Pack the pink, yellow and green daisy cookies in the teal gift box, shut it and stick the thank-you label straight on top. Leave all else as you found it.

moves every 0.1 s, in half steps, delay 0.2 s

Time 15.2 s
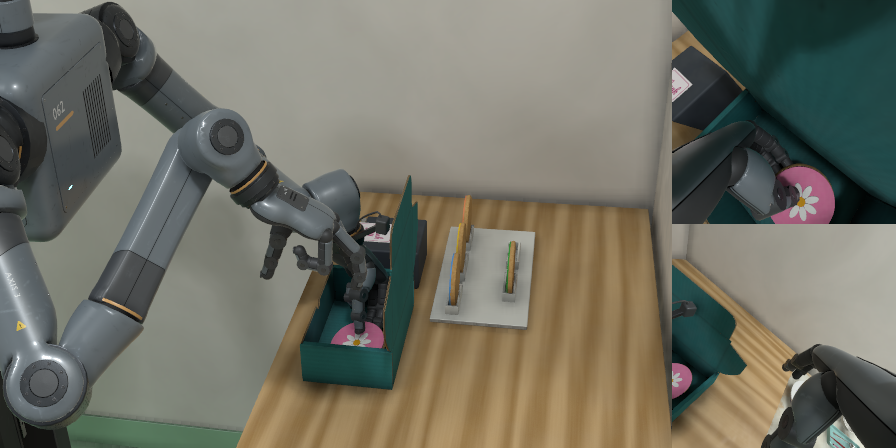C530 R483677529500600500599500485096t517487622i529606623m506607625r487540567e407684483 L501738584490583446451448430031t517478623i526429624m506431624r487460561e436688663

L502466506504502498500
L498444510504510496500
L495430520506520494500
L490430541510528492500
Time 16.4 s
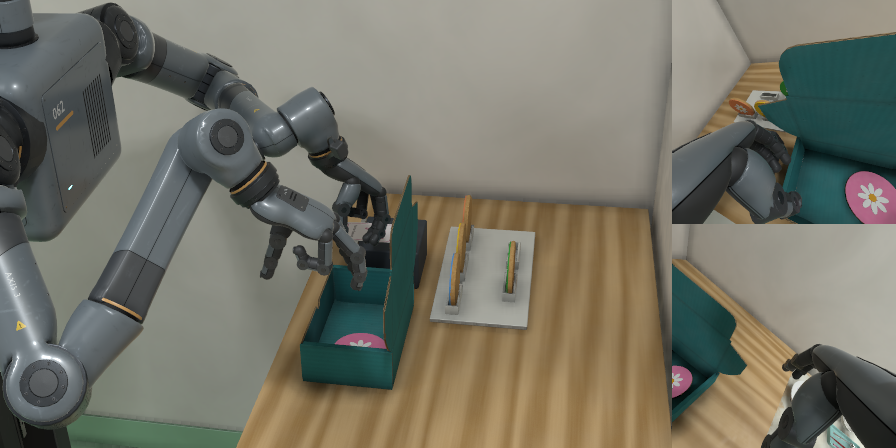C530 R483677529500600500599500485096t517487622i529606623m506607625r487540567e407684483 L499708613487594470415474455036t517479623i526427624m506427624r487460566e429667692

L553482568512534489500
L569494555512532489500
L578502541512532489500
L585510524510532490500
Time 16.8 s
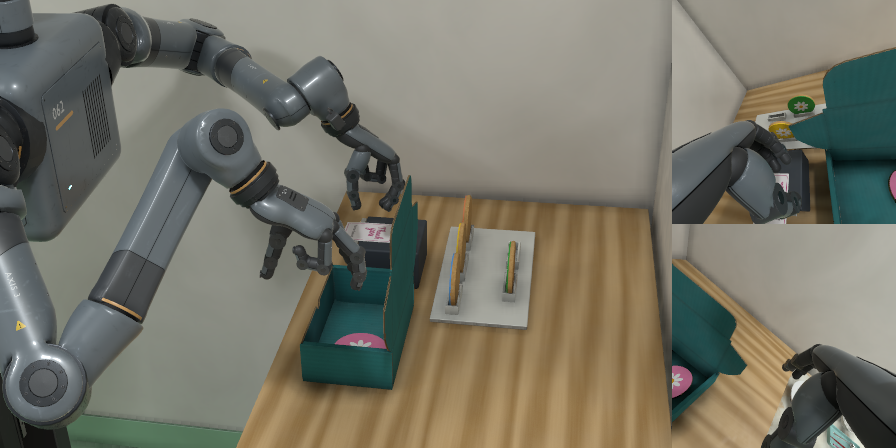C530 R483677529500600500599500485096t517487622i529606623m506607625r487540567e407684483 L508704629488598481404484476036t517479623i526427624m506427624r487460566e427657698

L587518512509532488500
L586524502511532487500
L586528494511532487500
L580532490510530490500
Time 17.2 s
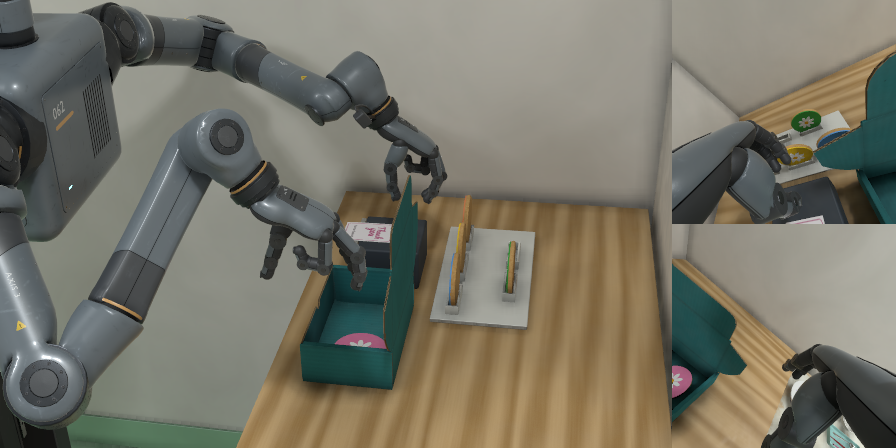C530 R483677529500600500599500485096t517487622i529606623m506607625r487540567e407684483 L524705634492599490400492496036t517479623i526427624m506427624r487460566e432657696

L566536491510526490500
L540532492506518492500
L514522495
L500512500
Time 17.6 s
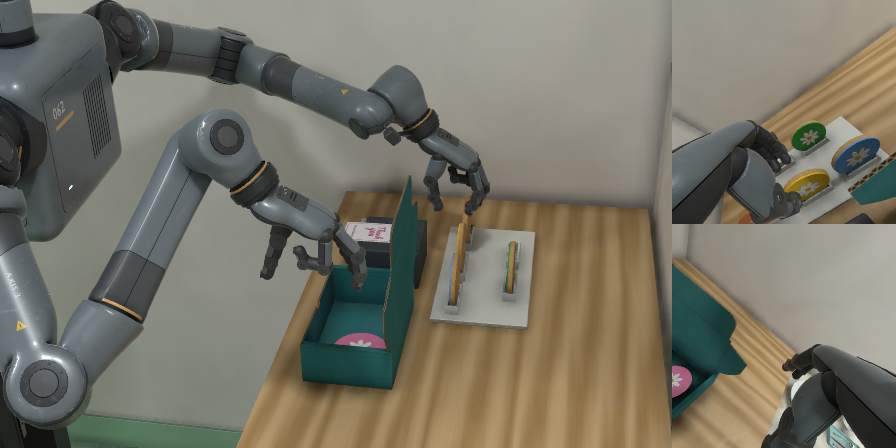C530 R484677529500600500599500485096t517487622i529606623m506607625r487540567e407684483 L543713633499600500402499520036t517479623i526427624m506427624r487460566e442661686

hold
hold
L500500496
hold
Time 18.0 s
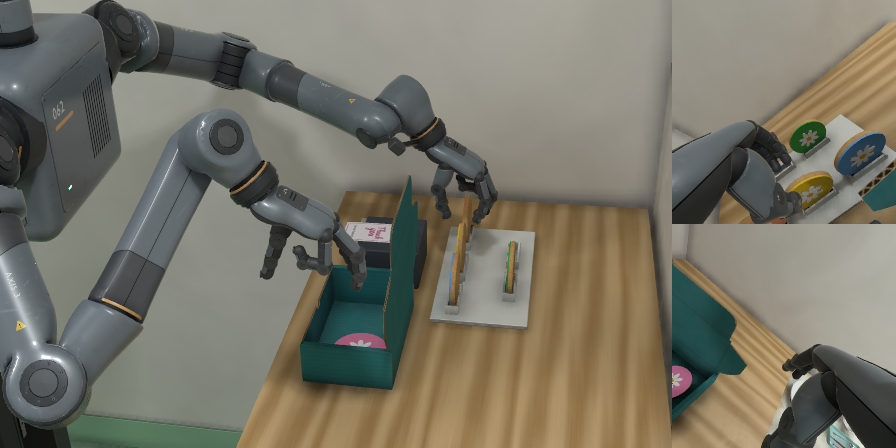C530 R483677529500600500599500485096t517487622i529606623m506607625r487540567e407684483 L543715633500600500402500521036t517479623i526427624m506427624r487460566e442662686

hold
hold
L500500498
hold
hold
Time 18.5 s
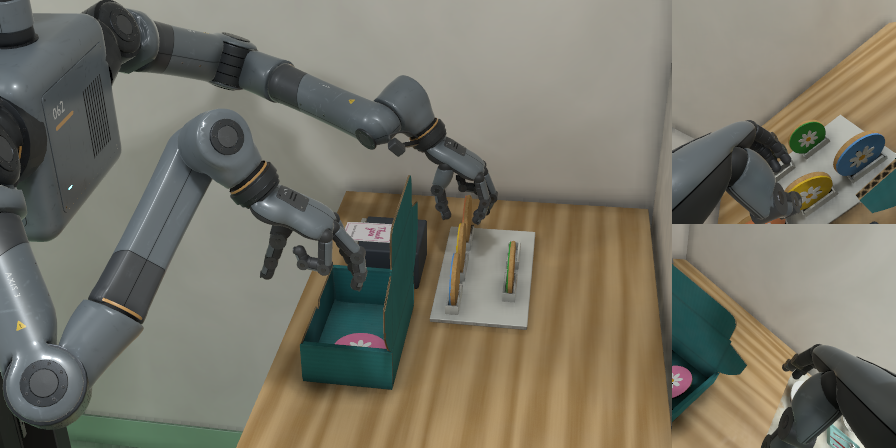C530 R483677529500600500599500485096t517487622i529606624m506607625r487540567e407684483 L543715632500600500402500521036t517479623i526427624m506427624r487460566e442662686

hold
L500510500t500495500i500504500m500505500
L500524500
L500536500i500504500
L500540502t500497500i500504500m500505500
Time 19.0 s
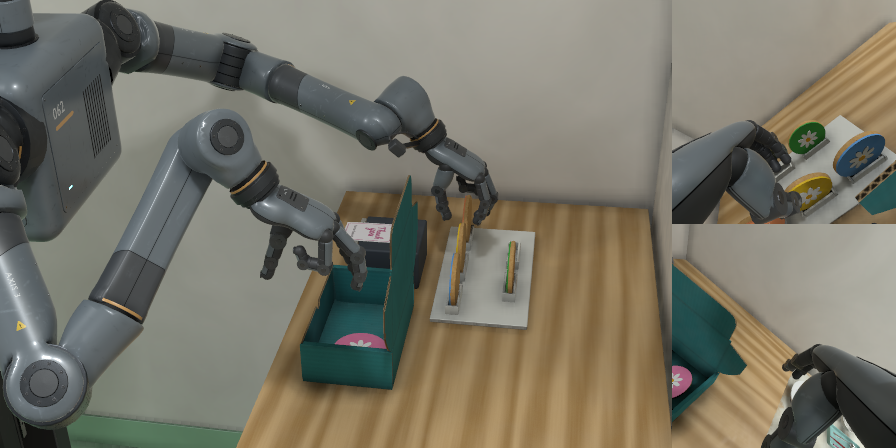C530 R483677529500600500599500485096t517487622i529606623m506607625r487540567e407684483 L544717632500600500402500521032t517477623i526429624m506429624r487460566e442663685

L500534502t500497500i500504500
L500522500t500497500i500504500m500505500
Lt500497500i500504500m500505500
Lt500497500i500504500m500505500
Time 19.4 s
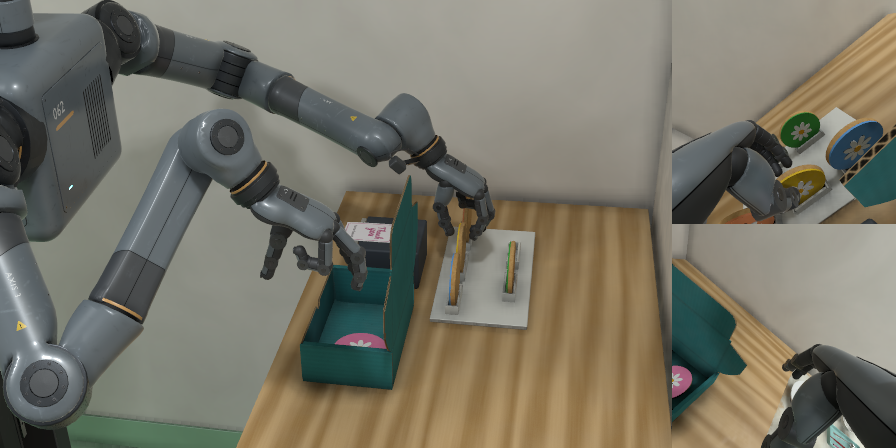C530 R484677529500600500599500485096t517487622i529606623m506607625r487540567e407684483 L544724632500600500402500521023t517474623i525433624m506434624r487460566e442666684

L500500500t500497500i500504500m500505500
Lt500496500i500504500m500505500
L500500500t500496500i500504500m500505500
Lt500496500i500504500m500505500
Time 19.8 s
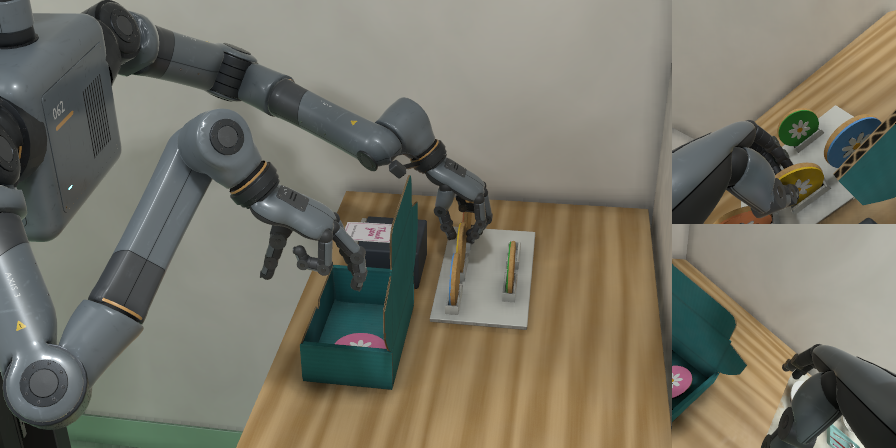C530 R483677529500600500599500485096t517487622i529606623m506607625r487540567e407684483 L544725632500600500402500521014t517470623i525438624m506441624r487460566e442666684

Lt500501500i500504500m500500499
Li500504500m500499499
L500498500i500505500
L500492500t500498500i500500499
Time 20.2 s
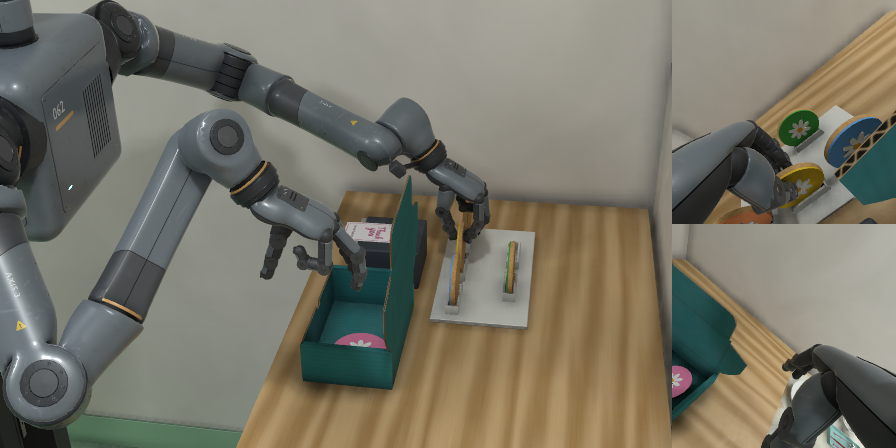C530 R483677529500600500599500485096t517487622i529606623m506607625r487540567e407684483 L544725632500600500402500521009t517469624i524443625m506443625r487460566e442666684

L500482500t500493498i500501499m500502499
L500464500500498502500t501488497i500502499m500504499r500500497e504480510
L496444504498494504500t501489497i500504499m500505499e505470516
L487422513494484508500i500505498m500505498r500500497
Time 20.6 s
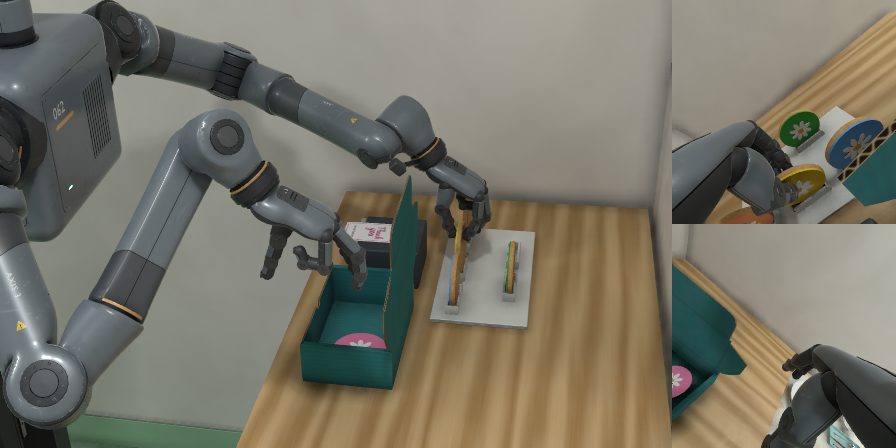C530 R484677529500600500599500485096t517487622i529606623m506607625r487540567e407684483 L544722632500600500402500521008t517468623i524443624m506443624r487460566e442664685

L473410521489476515500i499507498r500500497
L461406528487472517500m500505498r500500497
L455408532487470517500r500500497
L449412530489470517500
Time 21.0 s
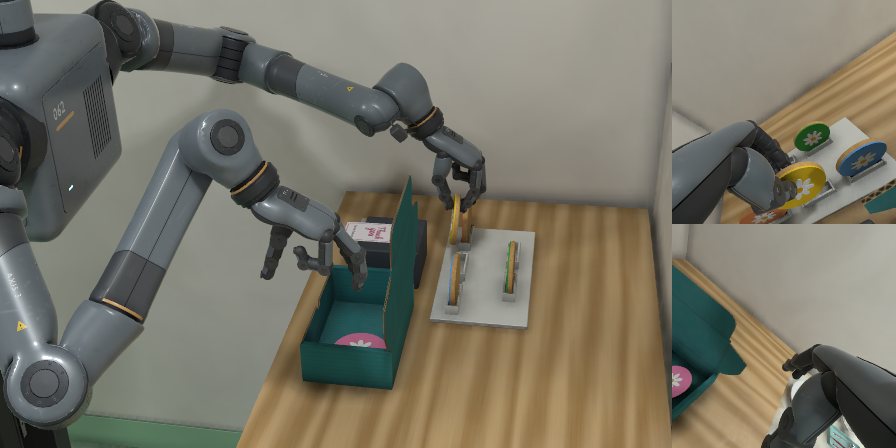C530 R484677529500600500599500485096t517487622i529606623m506607625r487540567e407684483 L540705635493600493401494508006t517466623i524444625m506444624r487460562e440656691

L443416525487472517500i500505498r500499497
L430432505487472519500e469454531
L417448484487470519500
L414474462487470519500r500499499
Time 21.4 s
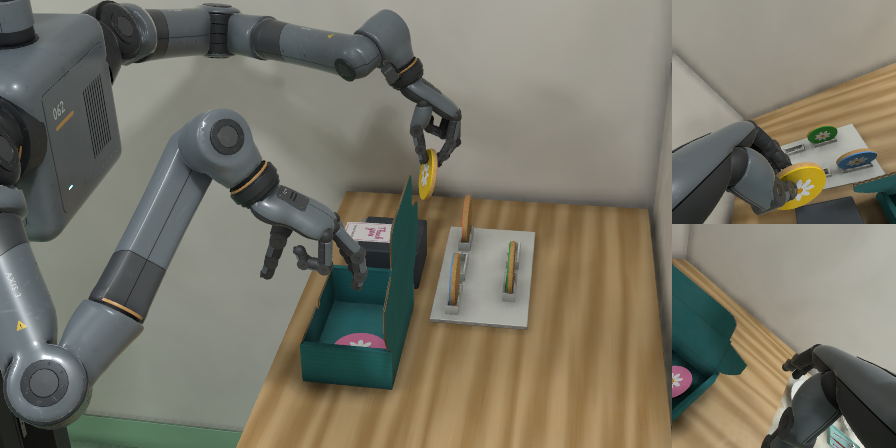C530 R484677529500600500599500485096t517487622i529606623m506607625r487540567e407684483 L528687640485597481402482488006t517467623i524444625m506444624r487459559e434647698

L415496446487472519500
L421514435487472519500
L427526431487470519500
L431534427487470517500
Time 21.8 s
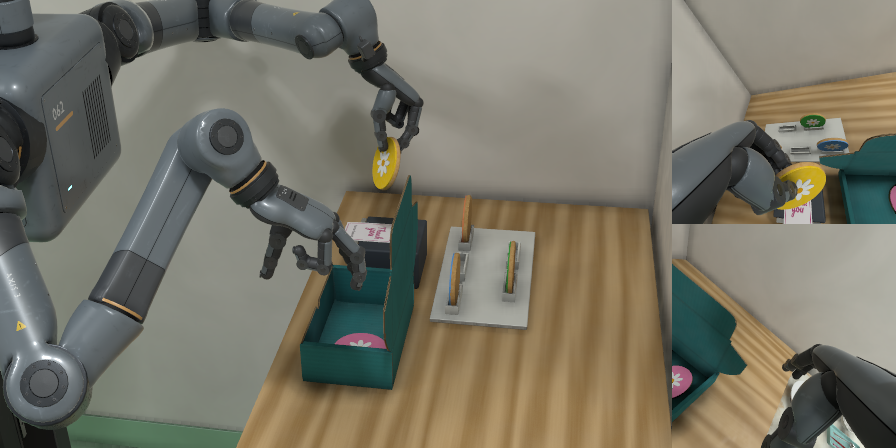C530 R483677529500600500599500485096t517487622i529606623m506607625r487540567e407684483 L512682633479593469409470472006t517467623i524444625m506444624r487458557e430644701

L435536427487472517500
L441540425487472517500
L446542420487472517500
L458546418487472517500
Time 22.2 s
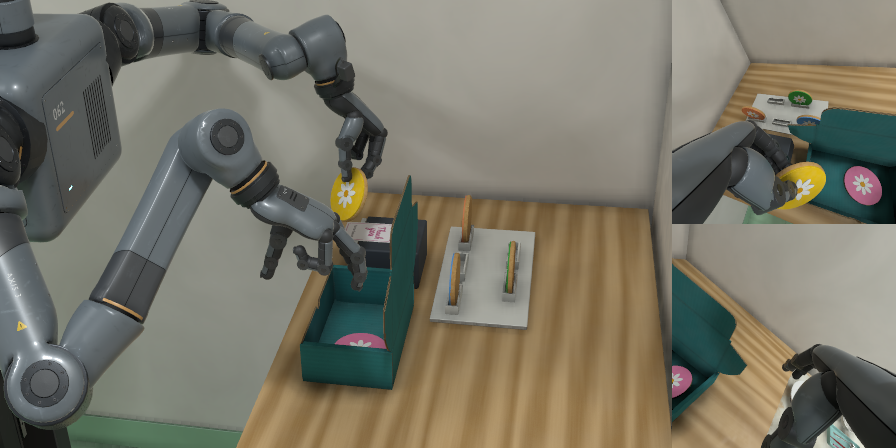C530 R483677529500600500599500485096t517487622i529606623m506607625r487540567e407684483 L496689617476586455422456456006t517467623i524444625m506444624r487458557e431651699

L474550417487472517500
L500554418487472517500
L525556423487470517500
L541554430487472517500
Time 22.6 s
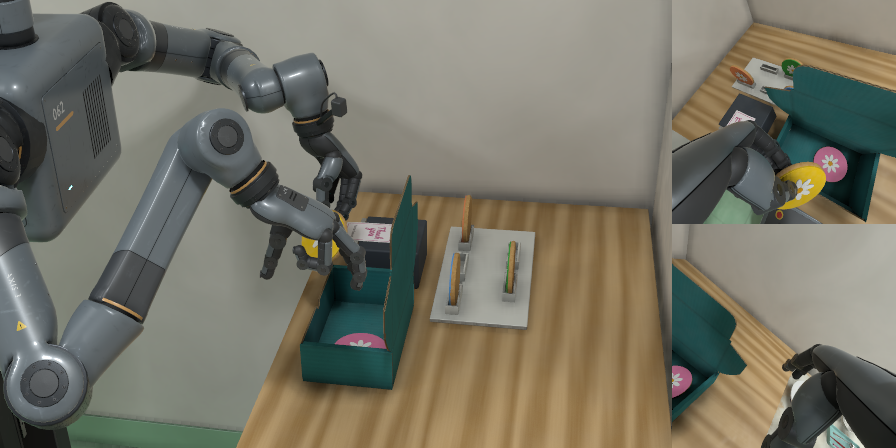C530 R483677529500600500599500485096t517487622i529606623m506607625r487540567e407684483 L487700596477577441441441446006t517467623i524444625m506444624r487458557e438667687

L543552442489476515500
L530538465492484508500
L515522485496490502500
L504510498
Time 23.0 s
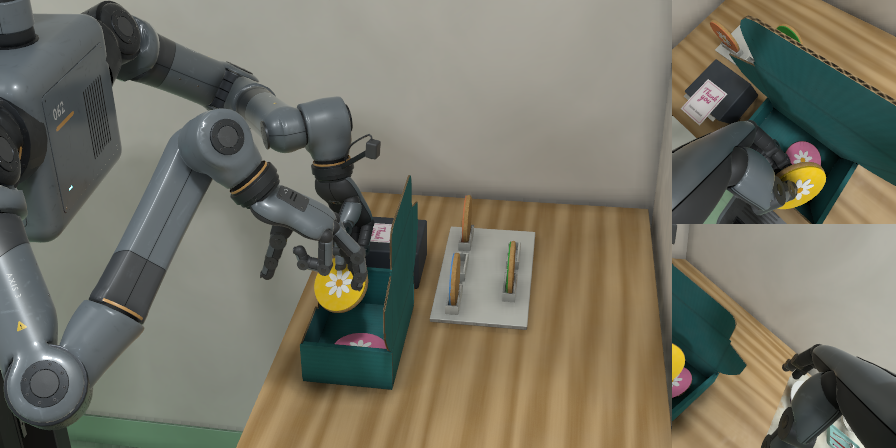C530 R484677529500600500599500485096t517487622i529606623m506607625r487540567e407684483 L494710583480570431458431442006t517467623i524444625m506444624r487458557e443674676

L500502502
hold
L502500500
L500502500
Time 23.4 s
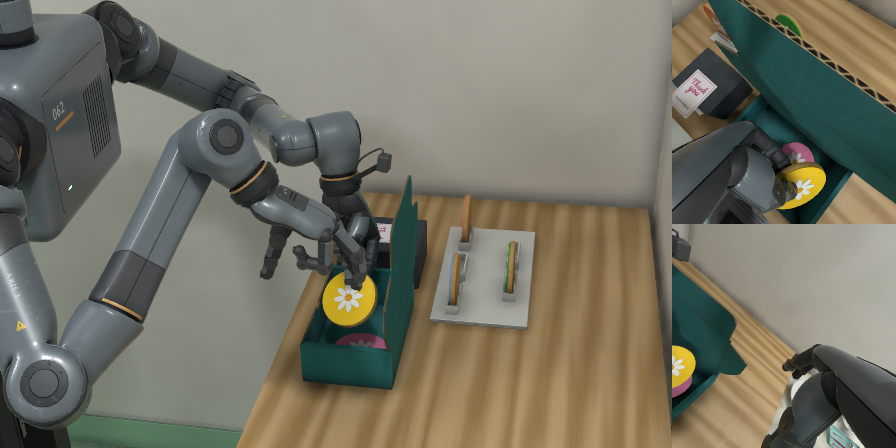C530 R483677529500600500599500485096t517487622i529606623m506607625r487540567e407684483 L496713581482569429461429441006t517467623i524444625m506444624r487458557e443676674

L500508500
L500518500
L500532500
L500540502
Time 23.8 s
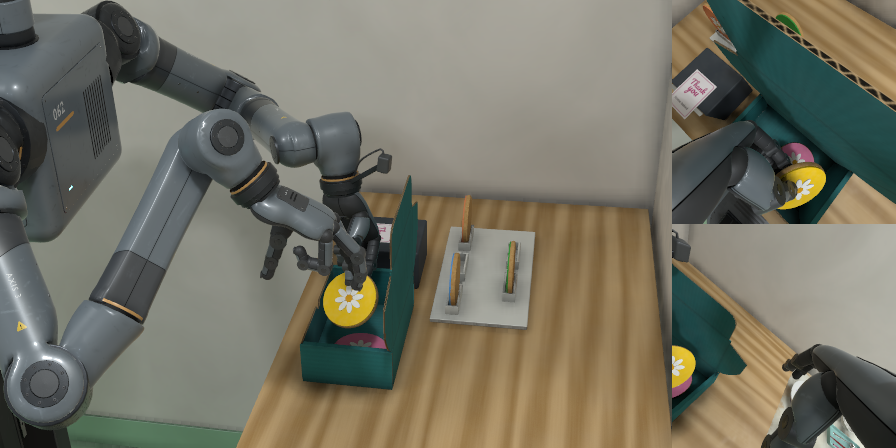C530 R483677529500600500599500485096t517487622i529606623m506607625r487540567e407684483 L496715581482569430461429441006t517467623i524444625m506444624r487458557e443676674

L500542500
L500540500e494504500
L500536500
L500528502
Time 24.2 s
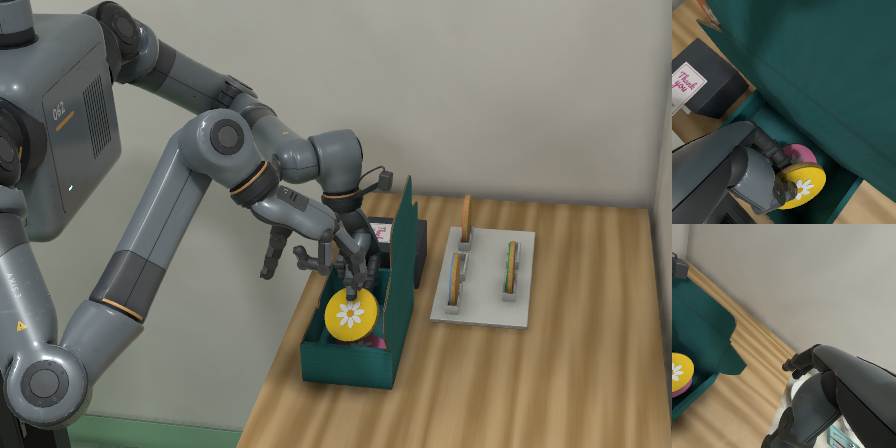C530 R483677529500600500599500485096t517487622i529606623m506607625r487540567e407684483 L496723581482569429461429441006t517467623i524444625m506444624r487458557e441678674

L498518502
L500510502
L500504500m500505497r500499499
hold
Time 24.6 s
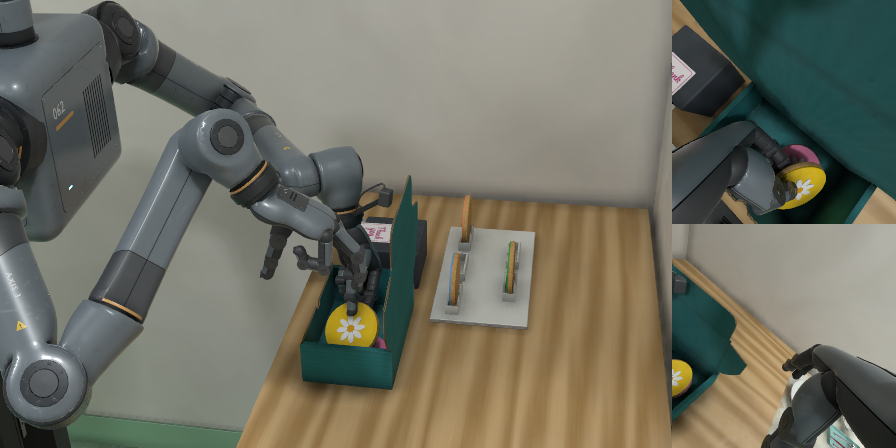C530 R483677529500600500599500485096t517487622i529606623m506607625r487540567e407684483 L496728581482569430461429441006t517467623i524444625m506444624r487458557e440679673

L500500500
hold
hold
hold
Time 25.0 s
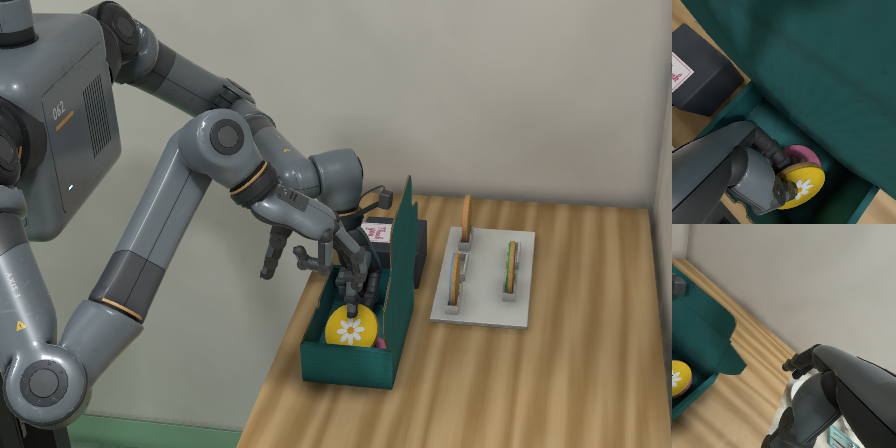C530 R483677529500600500599500485096t517487622i529606623m506607625r487540567e407684483 L497729581482569430461429441006t517467623i524444625m506444624r486457556e440679673

L504504502506500496500t501496499i500503499m500502499
L506508504512502493500t500499500i500501500m500501500
L508510504514502493500t500501500i500499500m500499500
L508512506514502491500t500501500i500498500m500498500
L510514510514502491500t500502500i500498500m500498500
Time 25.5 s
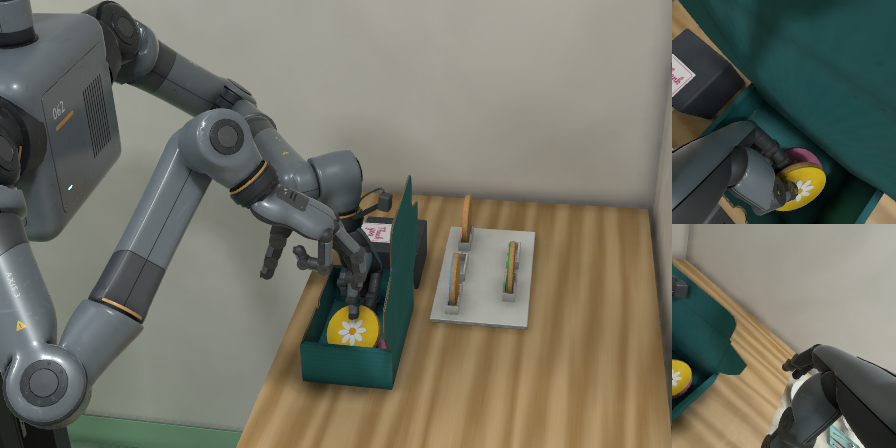C530 R483677529500600500599500485096t517487622i529606623m506607625r487540567e407684483 L497730582484572433459433438007t517467623i524443625m506444624r486457556e441679673

L511514512514502491500t500503500i500497500m500497500
L511514514514502491500t500509500i501489500m500490500r500502504
L511514516514502491500t500513500i502483499m500486500r500503506
L513510515514502491500t500509500i501487499r500502507
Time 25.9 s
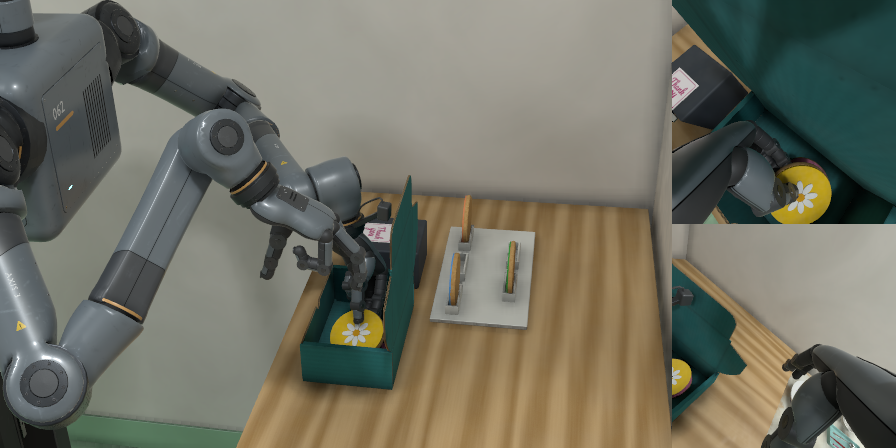C530 R483677529500600500599500485096t517487622i529606623m506607625r487540567e407684483 L500733584488580442453443432014t517471624i525439625m506440624r486457556e443679671

L513504513512502493500t500503500i500495500r500501506
L508486508506502496500i500501500r500500504
L502464506504502498500r500500503
L496436510504510496500i500501500e509474520
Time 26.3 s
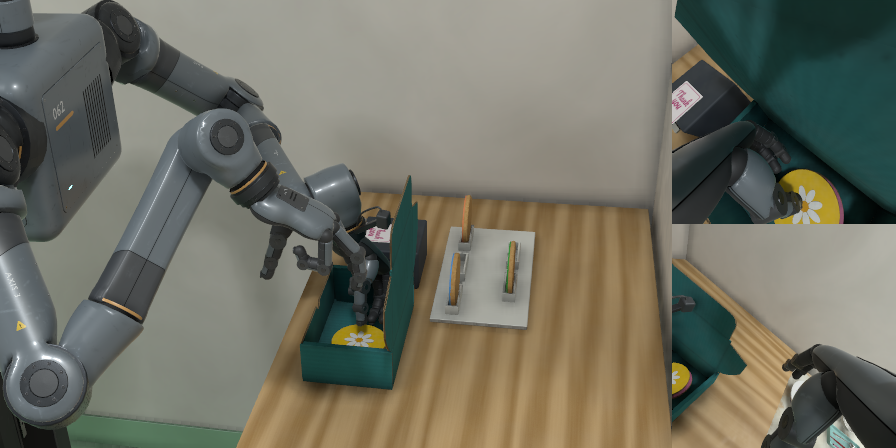C530 R483677529500600500599500485096t517487622i529606623m506607625r487540567e407684483 L503735587492586449449452428037t517480624i526425625m506427624r487460564e444678670

L493414516504518492500e508462534
L487406533504524490500e500454548
L484406547506528490500
L482408553506530490500
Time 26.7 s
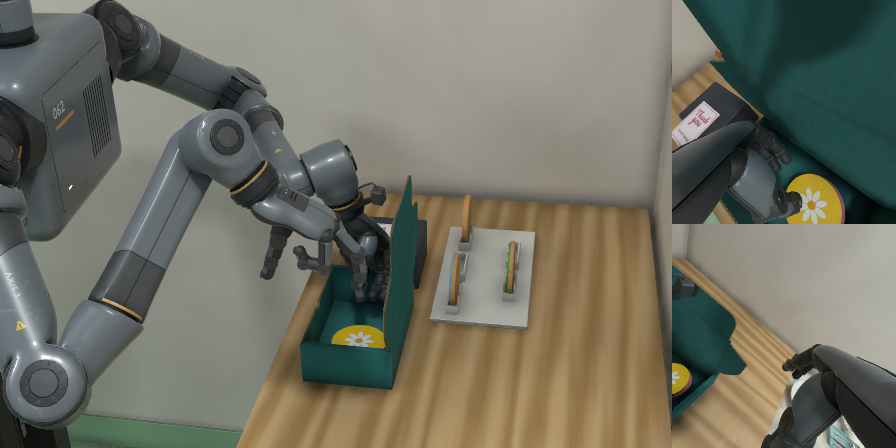C530 R484677529500600500599500485096t517487622i529606623m506607625r487540567e407684483 L502723589491587452443456431036t517480624i526427625m506427624r487460567e445673674

L485408557506530490500
L501416562506528490500
L519426569508528490500
L545446572508530490500e474432543
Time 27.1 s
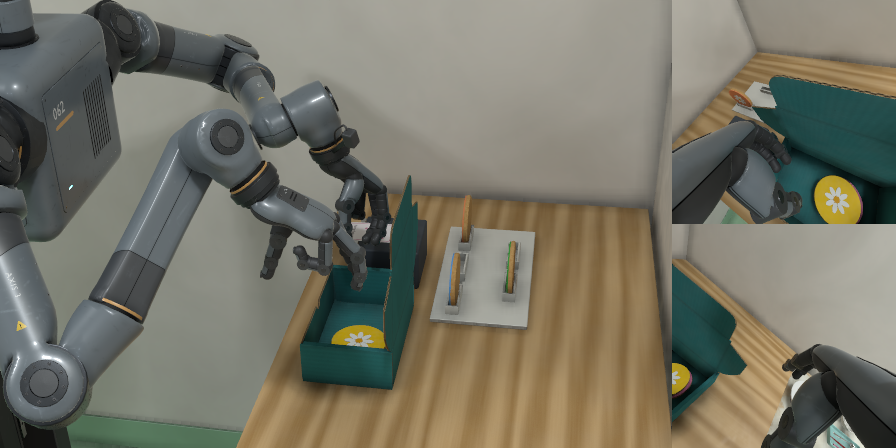C530 R483677529500600500599500485096t517487622i529606623m506607625r487540567e407684483 L499700603489590458424465445036t517480624i526427625m506427624r487460567e440658690

L569466569506530490500
L585486564506528490500
L591502558505528488500
L594514552505528488500
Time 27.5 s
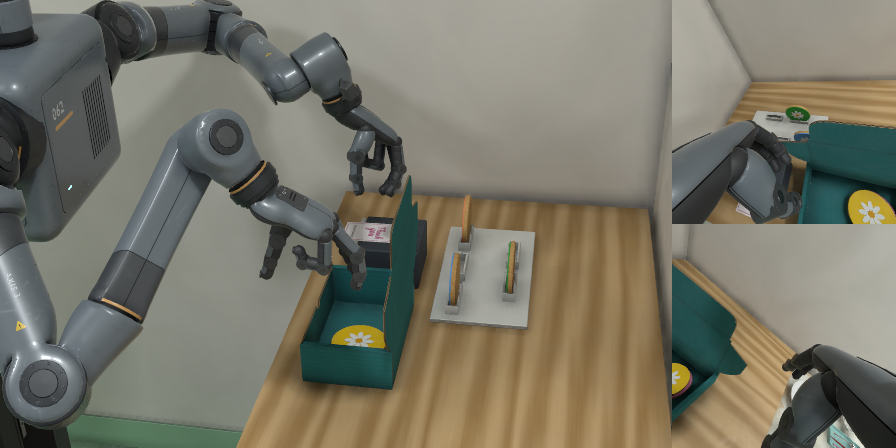C530 R483677529500600500599500485096t517487622i529606623m506607625r487540567e407684483 L510690618488593465411474462036t517480624i526427625m506427624r487460567e436647697

L596520548505528488500
L598524540505528488500
L600530532507528488500
L601538517507528488500
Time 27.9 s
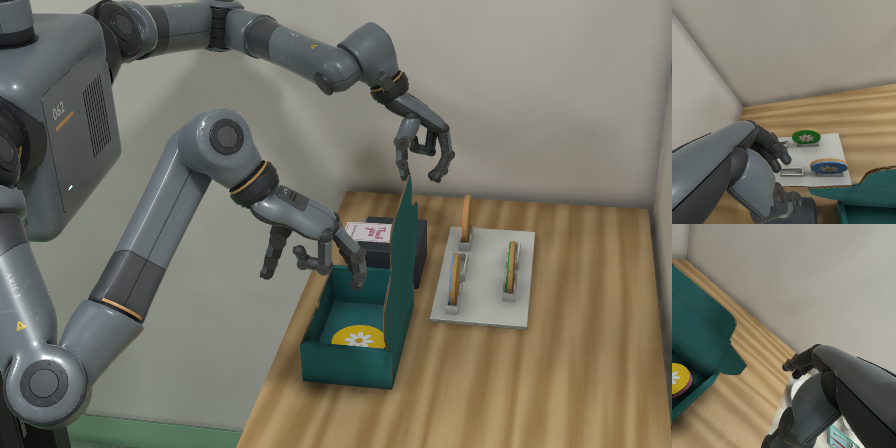C530 R483677529500600500599500485096t517487622i529606623m506607625r487540567e407684483 L528692628489595470404482479036t517480624i526427625m506427624r487460567e438648695

L596544498505528488500
L585550468505528486500
L571554443505528486500
L555560431505526488500
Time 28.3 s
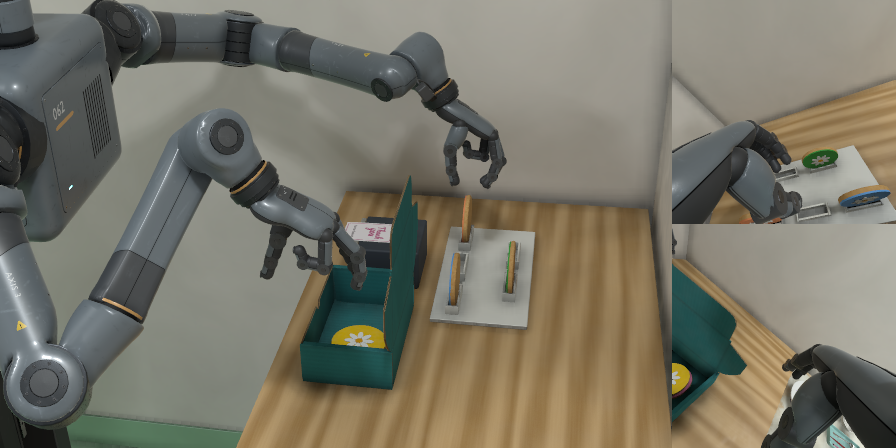C530 R483677529500600500599500485096t517487622i529606624m506607625r487540567e407684483 L549700633491597477400490499036t517480624i526427625m506427624r487460567e448653686

L541558434506524490500
L522546455506516492500
L507528478
L500514494
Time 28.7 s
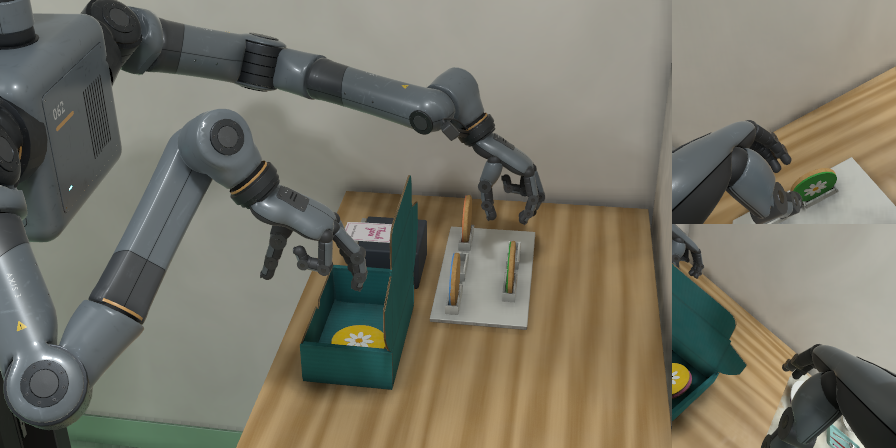C530 R483677529500600500599500485096t517487622i529606623m506607625r487540567e407684483 L563711621495598482402498519036t517480624i526427625m506427624r487460567e458658671

hold
R500500502
hold
R500500498 L500500496
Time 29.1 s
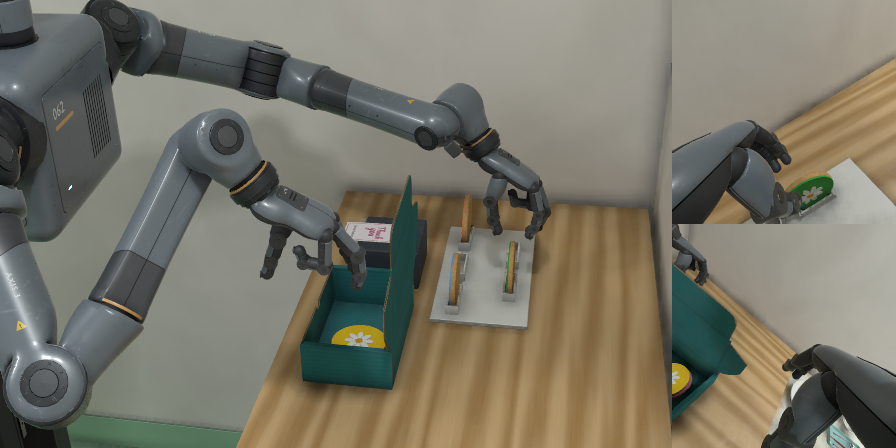C530 R483677529500600500599500485096t517487622i529606623m506607625r487540567e407684483 L564715618496599483402500521036t517480624i526427625m506427624r487460567e459660668

hold
hold
hold
L500500498
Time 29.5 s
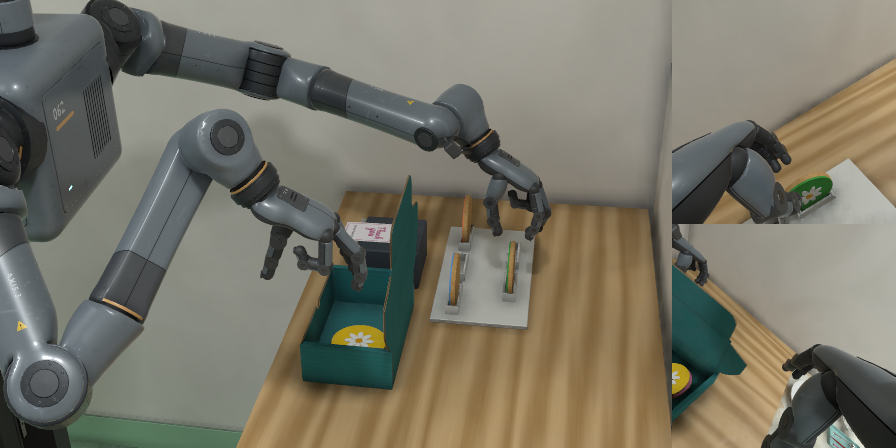C530 R483677529500600500599500485096t517487622i529606623m506607625r487540567e407684483 L564715618496599483402500521036t517480624i526427625m506427624r487460567e459660668

hold
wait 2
L500506500t500495500i500505500m500504500
L500514498e502498498
L498526496t500495500i500505500m500504500
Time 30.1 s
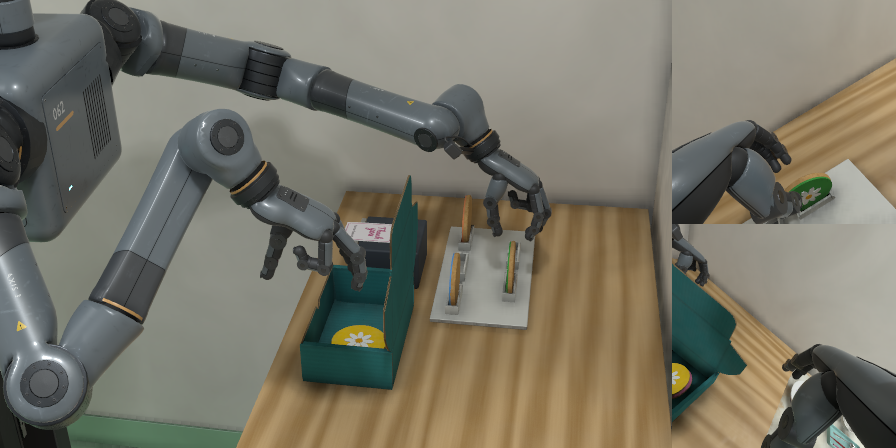C530 R483677529500600500599500485096t517487622i529606623m506607625r487540567e407684483 L564715618496599483402500521036t517479624i526427625m506427624r487460567e459660667

L500530496t500496500i500505500m500504500
L498534496t500496500i500505500m500504500
L500528496t500496500i500505500m500504500
L500522496t500496500i500505500m500504500
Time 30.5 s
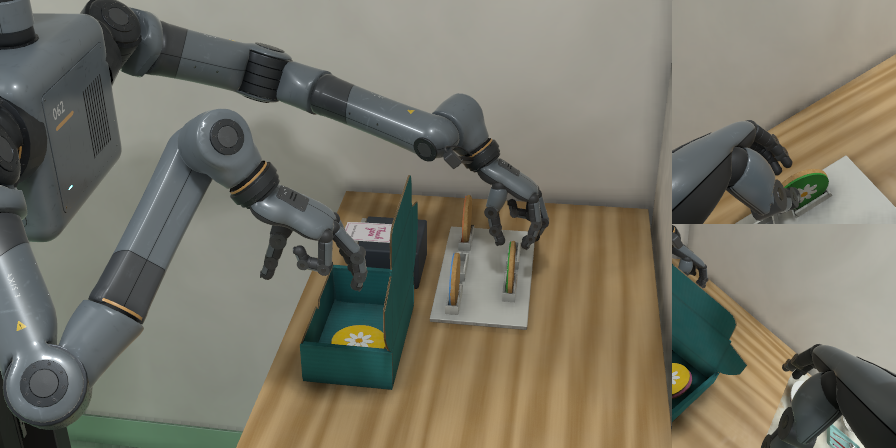C530 R483677529500600500599500485096t517487622i529606623m506607625r487540567e407684483 L563721617496599483402500521024t517473624i525434625m506433624r487460567e459662666

L500512498t500496500i500505500m500504500
L500506500t499496500i500505500m500504500
Lt499495500i499505500m500504500
Lt500495500i499505500m500504500
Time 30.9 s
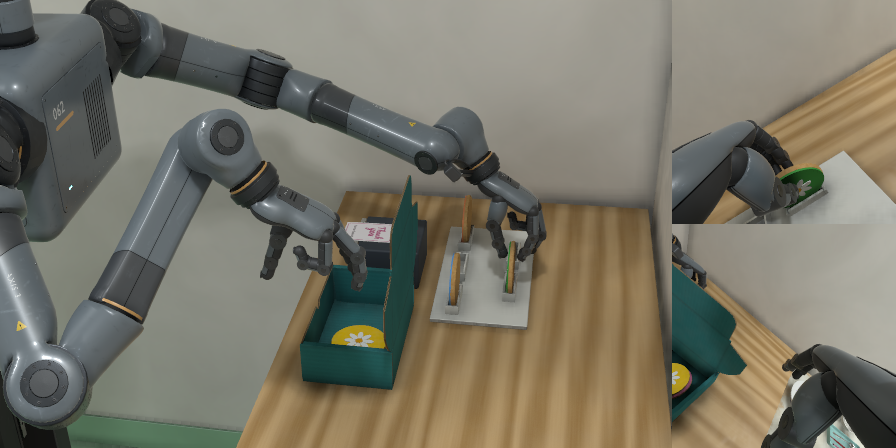C530 R483677529500600500599500485096t517487622i529606623m506607625r487540567e407684483 L563725616496599483402500521015t517469624i525439625m506437624r487460567e459663664

Lt500500499i500501500m500505500
Lt500501499m500505500
Lt500497499i500503499m500499500
Lt501491499i500505499m500500499r500500499
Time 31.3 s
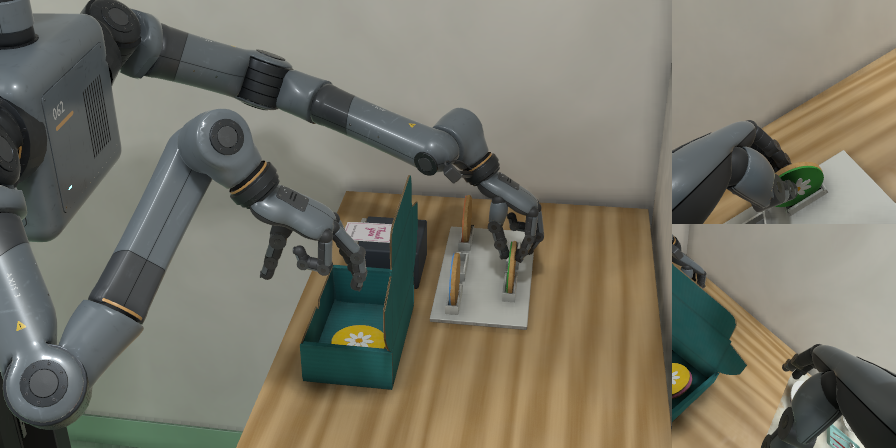C530 R483677529500600500599500485096t517487622i529606623m506607625r487540567e407684483 L563725616496599483402500521008t517467624i524442625m506442625r487460567e459663664

Lt501487497i499506498m500501498r500500497
Lt502487497i499507498m500504498
L498500502i499508497m500505498r500500497
Lr500500497
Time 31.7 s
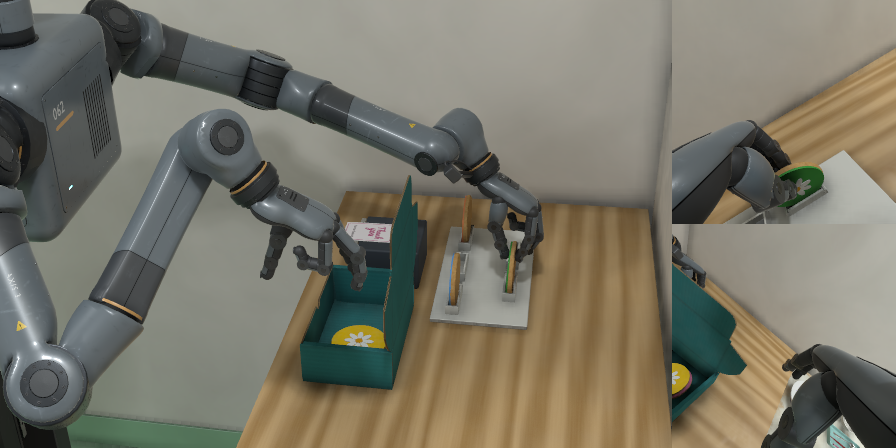C530 R483677529500600500599500485096t517487622i529606623m506607625r487540567e407684483 L563725616496599483402500521006t516465624i524443625m506442624r487460565e459663664

Lr500500497
Lr500500497
hold
L500496500r500499497
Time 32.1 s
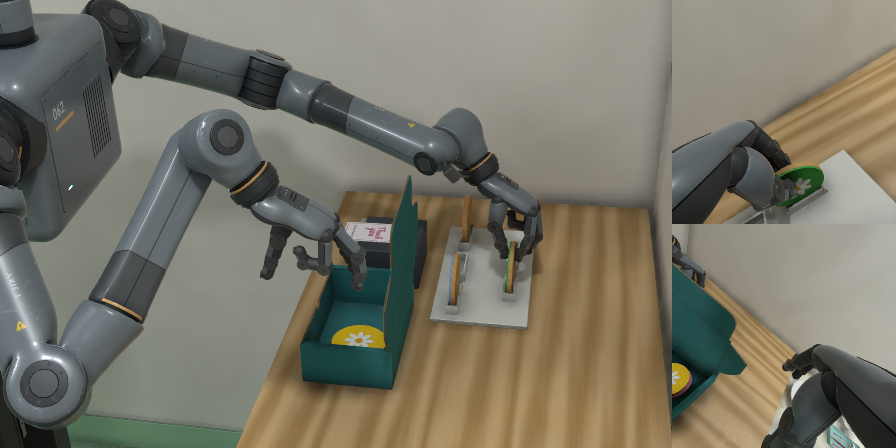C530 R483677529500600500599500485096t517487622i529606623m506607625r487540567e407684483 L563725616496599483402500521006t516465624i524443625m506442624r487460561e459663664

L500488500
L500472502
L498452504498496502500r500499498
L484434511496490506500
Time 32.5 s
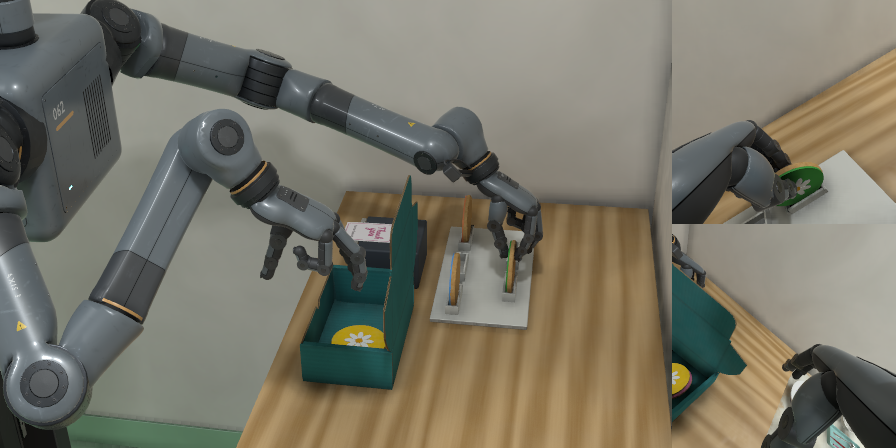C530 R484677529500600500599500485096t517487622i529606623m506607625r487540567e407684483 L563724616496599483402500521006t516466624i524443625m506442624r487459558e459663665

L467420524495482512500
L452418538493476516500
L440424545491476516500e467464568
L434428549491476516500
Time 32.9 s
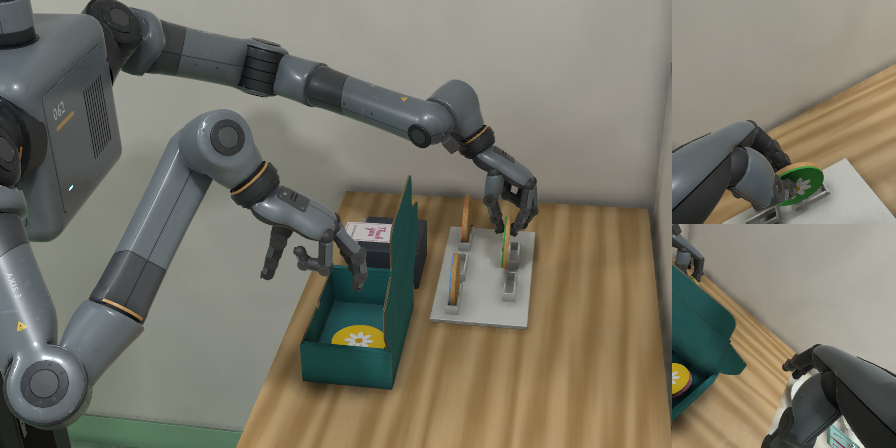C530 R484677529500600500599500485096t517487622i529606623m506607625r487540567e407684483 L560711619493598481401496514006t516466624i524443625m506442624r487458556e457659672

L432430549491476518500
L430432547491474518500
L428434547493474518500
L424440543493476518500
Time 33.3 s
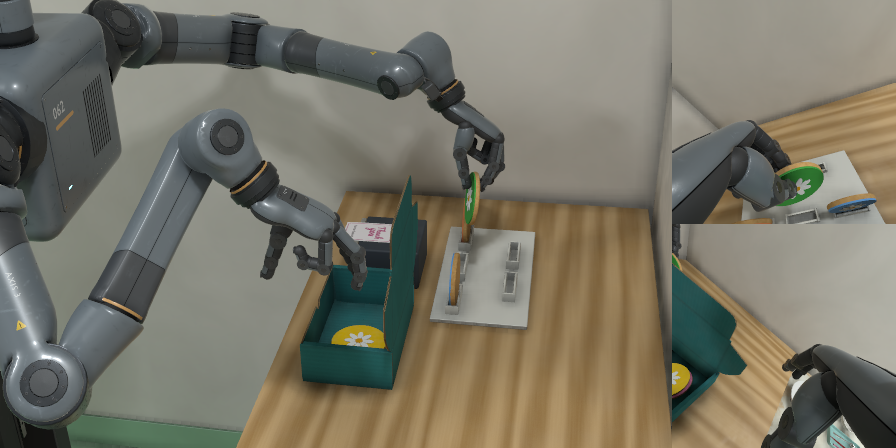C530 R483677529500600500599500485096t517487622i529606623m506607625r487540567e407684483 L544693630486595471402483494006t516466624i524443625m506442624r487458556e446649689

L416446538491476518500
L407460526491476518500e434438547
L400482511491476518500
L401506488491474518500
